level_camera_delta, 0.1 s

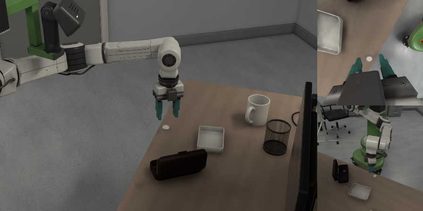R 49 917 1437, 0 100 -2, -95 -1 -32, 51. Camera 1765, 1 52 85, 100 -2 0

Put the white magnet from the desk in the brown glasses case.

R500515533502500500500
